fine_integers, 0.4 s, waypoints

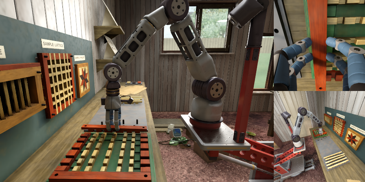R 769 141 923, 0 0 -100, 1 100 0, 26, tips 19 -21 146, 18 21 146, -18 21 146, -18 -21 146. Camera 657 808 1245, 1 -97 -23, -100 -1 0
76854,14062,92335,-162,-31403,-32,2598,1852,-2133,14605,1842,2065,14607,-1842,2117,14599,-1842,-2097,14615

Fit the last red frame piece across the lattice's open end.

76711,14140,91551,-505,-31119,-31,1000,1852,-477,14002,1842,-287,13655,-1842,-136,13747,-1842,156,13765
